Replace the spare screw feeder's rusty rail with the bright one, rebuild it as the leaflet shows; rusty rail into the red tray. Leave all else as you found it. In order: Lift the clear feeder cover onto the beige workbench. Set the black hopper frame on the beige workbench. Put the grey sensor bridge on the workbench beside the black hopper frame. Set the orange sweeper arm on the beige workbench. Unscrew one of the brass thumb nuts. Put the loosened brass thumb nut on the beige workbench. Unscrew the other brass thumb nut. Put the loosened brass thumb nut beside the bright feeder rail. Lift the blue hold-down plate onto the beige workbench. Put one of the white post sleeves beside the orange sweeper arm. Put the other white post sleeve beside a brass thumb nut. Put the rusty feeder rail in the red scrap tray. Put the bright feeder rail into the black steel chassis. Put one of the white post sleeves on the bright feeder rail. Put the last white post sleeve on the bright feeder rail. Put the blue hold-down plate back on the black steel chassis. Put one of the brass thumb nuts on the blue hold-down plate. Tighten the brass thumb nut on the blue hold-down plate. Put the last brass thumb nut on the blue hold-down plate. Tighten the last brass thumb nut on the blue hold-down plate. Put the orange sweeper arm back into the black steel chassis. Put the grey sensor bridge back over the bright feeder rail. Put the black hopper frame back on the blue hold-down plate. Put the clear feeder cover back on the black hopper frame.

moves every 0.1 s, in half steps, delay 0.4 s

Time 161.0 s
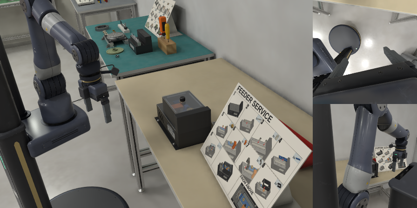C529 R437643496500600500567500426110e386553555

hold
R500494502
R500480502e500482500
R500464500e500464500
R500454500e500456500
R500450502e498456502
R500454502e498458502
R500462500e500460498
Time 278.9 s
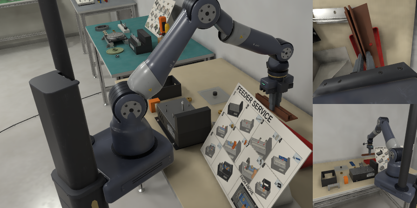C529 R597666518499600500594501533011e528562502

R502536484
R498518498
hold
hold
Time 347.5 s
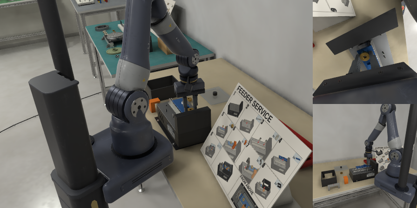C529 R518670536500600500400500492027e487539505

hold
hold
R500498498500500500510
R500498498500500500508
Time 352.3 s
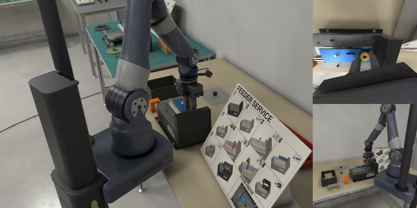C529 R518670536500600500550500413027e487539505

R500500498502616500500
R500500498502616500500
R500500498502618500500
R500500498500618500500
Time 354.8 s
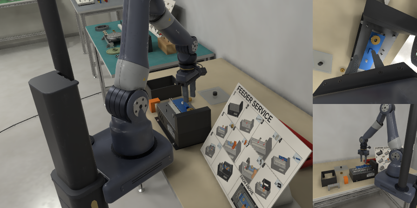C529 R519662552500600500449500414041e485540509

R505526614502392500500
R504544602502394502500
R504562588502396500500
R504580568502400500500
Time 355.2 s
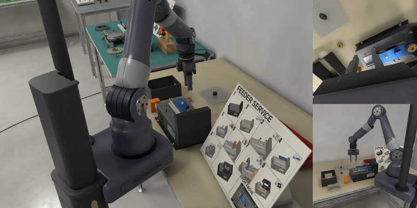C529 R520662578500600499527499404041e489547525

R503588544502408500500
R502572518502430500500
R502548504502454500500
R502522498502478500500
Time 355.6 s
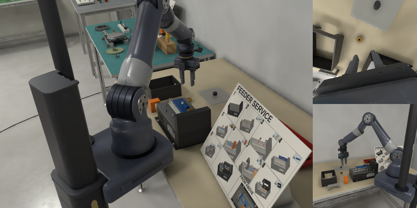C529 R521672601500600500589500453041e493560542

hold
R500498496
hold
hold
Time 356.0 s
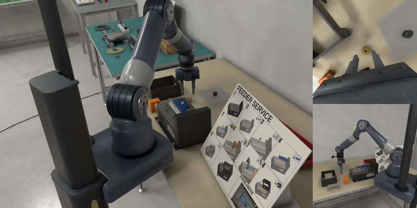C529 R521687608499600500600501507041e496572552

hold
R500496496
hold
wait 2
R500512496
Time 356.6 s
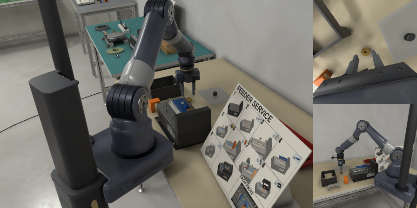C529 R521688608500600500600500509041e496572552

R502526496
R502530496
R502524498
R500514498
R500506498500500498460
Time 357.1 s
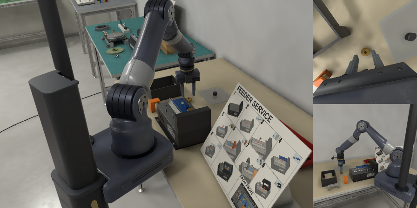C529 R521690608499600500600501509041e496572552

hold
hold
hold
hold
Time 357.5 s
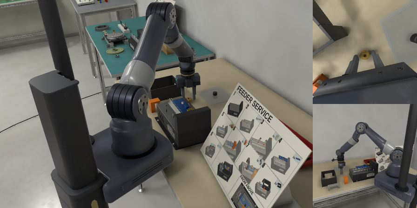C529 R522695608500600500600500509041e498576554

hold
hold
hold
R500474496500484500500
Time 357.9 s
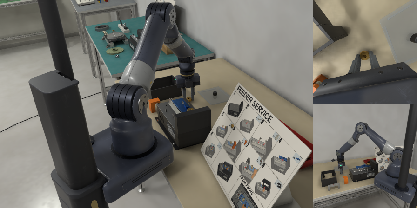C529 R521695608500600500600500509027e497576554

R500444494500462500500
R498414484500434500500
R493398472500410500500
R489394448500396500500
R486408422500392500500
R482436400500390500500
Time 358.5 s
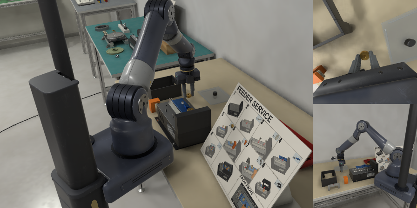C529 R521687607500600500596500529027e496572552

R477464386498390500500
R477484378498390500500
R477496380498392500500
R480500394500404500500
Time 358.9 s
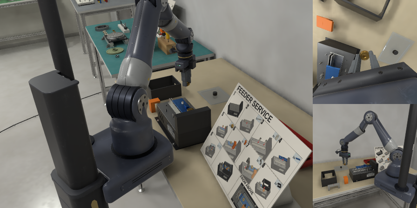C529 R519666594500600501546499589027e491556537

R482502408500418500500
R487506436498442500500
R493508456498460498500
R497504478500480500500
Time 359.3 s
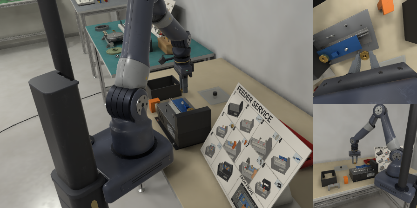C529 R514664568500600500466500594027e486544521

hold
hold
hold
hold
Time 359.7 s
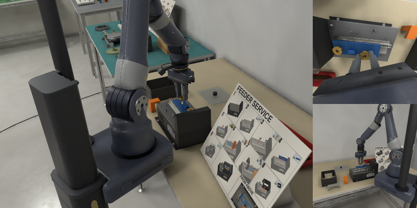C529 R511665556500600500433500574027e483540512

hold
R500500500
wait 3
R500500500
R500504500
R500508500
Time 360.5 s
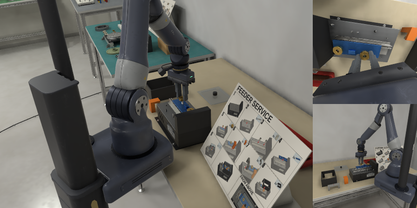C529 R511665556500600500432500573027e483540512

R500508498
R500508498
R500508498
R498512496
R498510496
R498510496500526500500
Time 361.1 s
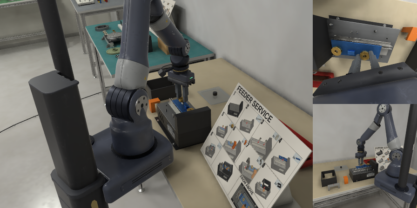C529 R511667556500600500432500573027e484541513

R498510496500574500500
R498510496500606502500
R496510496500616502500
R496510498500618502500
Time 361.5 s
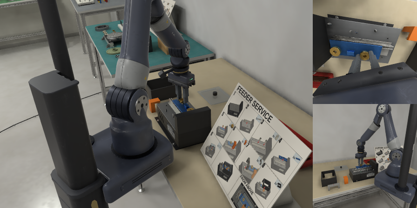C529 R512668556500600501432500573027e485541514

R496510498500618502500
R496510498500616502500
R496510498500618502500
R498510500500618502500
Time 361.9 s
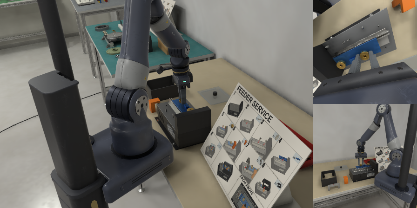C529 R512668556501600501495499600027e485541514

R498510500500620502500
R498508500502616502500
R498508500502620502500
R498508500502618502500
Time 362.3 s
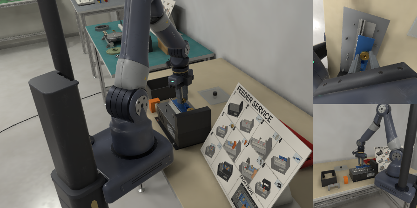C529 R512668556501600500574499568027e485541514

R498508500500616502500
R500508500500618502500
R500508500500618500500
R500508500500618500500
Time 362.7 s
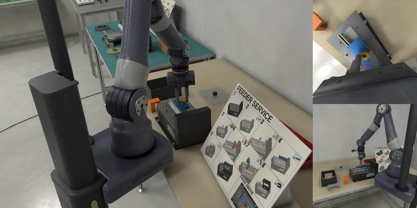C529 R511668556500600500599500484027e485541514

R500508500502618500500
R500508498502618500500
R500508498500618502500
R500508498500616502500
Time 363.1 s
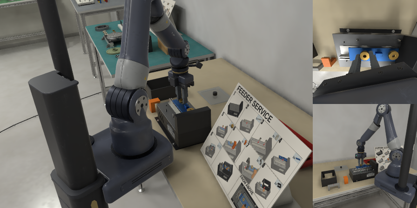C529 R511668556500600500550499413027e485541515

R500508498500618500500
R500508496500618500500
R500508496500616500500
R500508496500618500500
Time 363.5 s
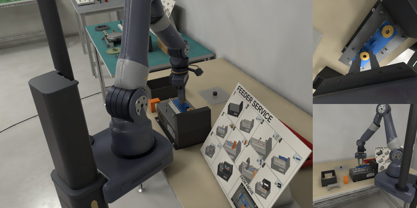C529 R511668556500600500464500407027e485541515

R500508496500618500500
R500508496500592500500
R498508496500546500500
hold
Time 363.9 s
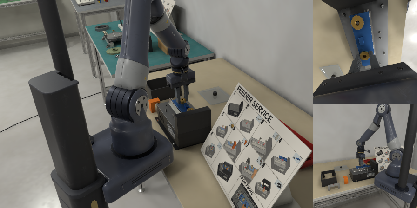C529 R511668556500600500405500469027e485541515

hold
R498504496500502502510
R498500496500502502508
R500498496500500500500
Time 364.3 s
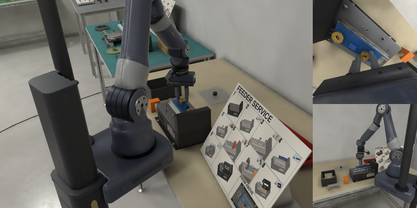C529 R512668556501600500405500532027e485541515

R500498498500490500500
R500500500500450500500
R500500500500408500500
R500498498500386500500
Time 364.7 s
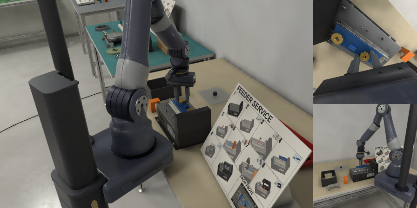C529 R511669556500600500406500533035e485542515

R500498498500384500500
R500500498500384500500
R500500498500382500500
R500500498500384500500
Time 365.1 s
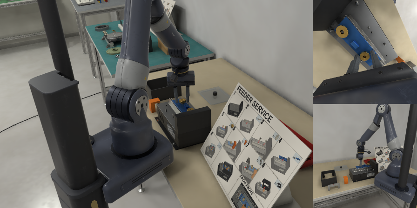C529 R511669556500600500400500496035e485541515

R500500498500384500500
R500500500500384500500
R500498500500382500500
R500498498500384500500
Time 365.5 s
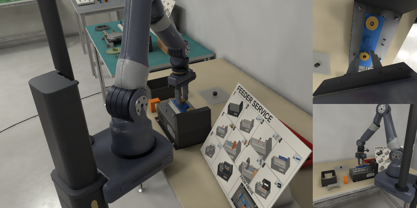C529 R511668556500600500441500420035e485541515

R500500498500384500500
R502500498500382500500
R502500498500384500500
R500500498500382500500
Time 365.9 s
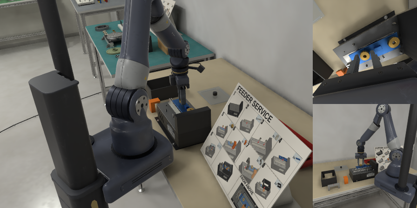C529 R511668556500600500526500403035e485541515

R500500498500384500500
R500498498500382500500
R500498498500384500500
R500500500500384500500
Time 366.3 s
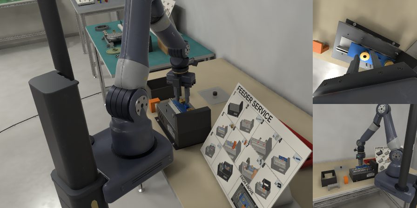C529 R511668556500600500591500459035e485541515

R500500500500384500500
R500500498500386500500
R500498498500382500500
R500498498500380500500
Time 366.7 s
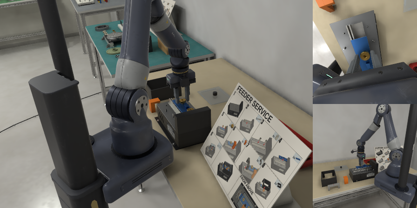C529 R511668556500600500589500545035e485541514

R500500498502394500465
R500500498502436500500
R500500498500478498500
hold
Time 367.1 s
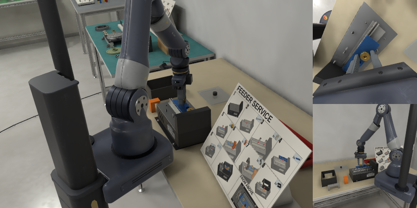C529 R511668556500600500520500598035e485541515

R500498498500508500500
R500500498500550500500
R500500498500594500500
R500500498500612502500
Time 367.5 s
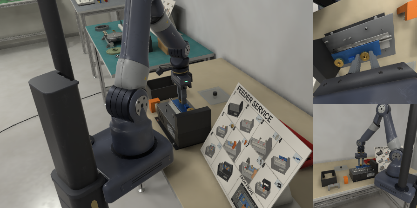C529 R511669556500600500469500595027e485541515

R500500498500618500500
R500498498500616500500
R500500498500616500500
R500500496500616500500
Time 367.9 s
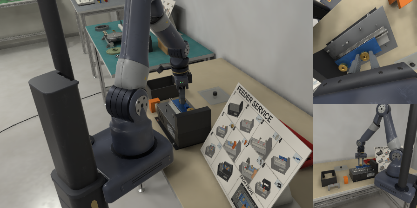C529 R511669556500600500505500600027e485541515

R500500496500618500500
R500500496500618500500
R500500496502614500500
R498500496502618500500
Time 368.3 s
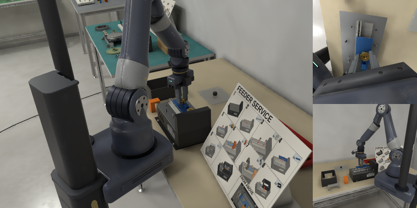C529 R511669556500600500581500559027e485541515

R498500496500620500500
R498500496500616502500
R498500496500616502500
R498500496500616502500
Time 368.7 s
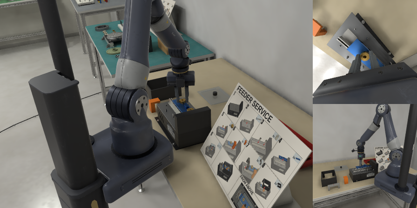C529 R512669556500600500597500475027e485541515

R498500498500616502500
R498500498500616502500
R498500498502616500500
R498500498502616500500
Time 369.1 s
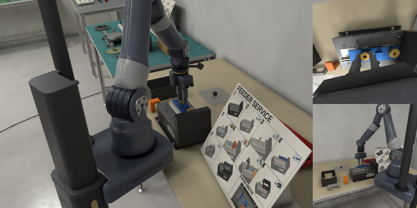C529 R512669556501600500539500408027e485542515

R498500498502618500500
R498500498502618500500
R498498500502616500500
R498498500502616500500
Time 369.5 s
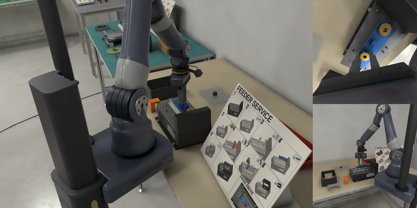C529 R512669556500600500454500411027e485542515

R498498500502608500500
R498498500500570500500
hold
hold
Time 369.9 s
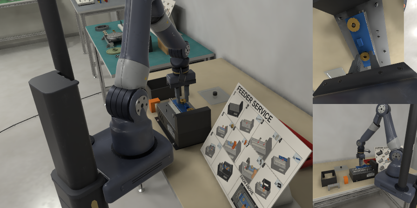C529 R512669556500600500402500481027e485542515

hold
R500498500502500500510
R500498500502500500508
hold
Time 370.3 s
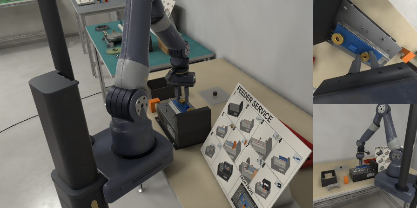C529 R511669556500600500406500533027e485542515

R500500498
R500500498500472500500
R500500498500426500500
R500500500500394500500
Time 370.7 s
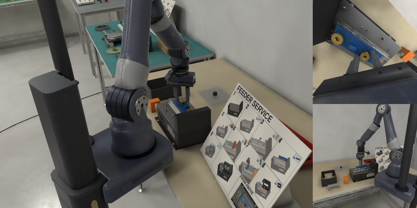C529 R511669556500600500406500533035e485541515

R500498498500384500500
R500498498500384500500
R500500498500382500500
R500500498500384500500
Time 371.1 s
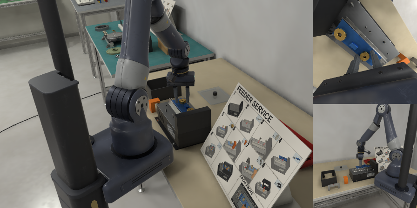C529 R511669556500600500400500507035e485541515

R500498498500382500500
R500498498500382500500
R500500500500384500500
R500500500500384500500
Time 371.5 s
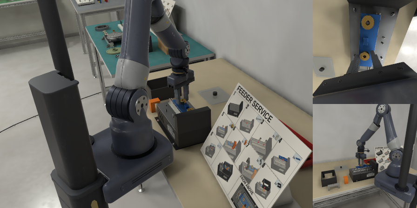C529 R511669556500600500431500427035e485542515

R500500498500384500500
R500498498500382500500
R500498498500382500500
R500500498500382500500
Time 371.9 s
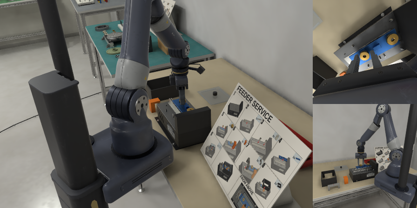C529 R511669556500600500514500401035e485542515

R500500498500382500500
R502500498500384500500
R502498498500382500500
R500498500500384500500
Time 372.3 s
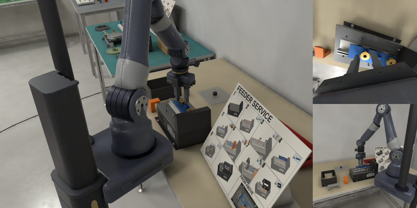C529 R511669556500600500586500448035e485541515

R500498500500382500500
R500500498500382500500
R500500498500384500500
R500500498500384500500
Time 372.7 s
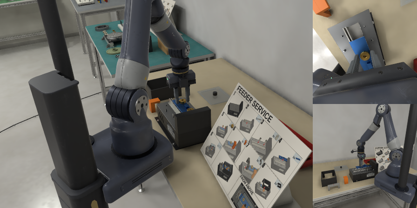C529 R511669556500600500594500535035e485542515

R500500498502382500500
R500498498502408500465
R500498498500458500500
hold
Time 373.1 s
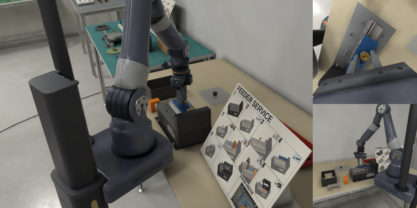C529 R511669556500600500532500595035e485542515

hold
hold
hold
R500500498500528500500
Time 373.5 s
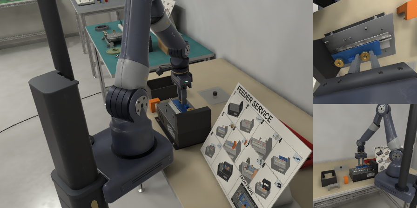C529 R511669556500600500469500595028e485541515

R500500498500574500500
R500500498500606500500
R500500498500616500500
R500500498500618500500
R500500498500616500500
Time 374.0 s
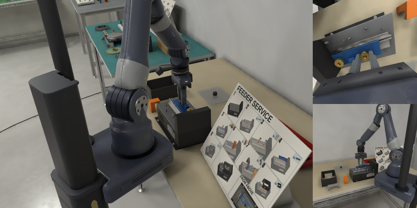C529 R511669556500600500476500597027e485541515

R500500498500616500500
R500500496500618500500
R500500496500618500500
R500500496500618500500
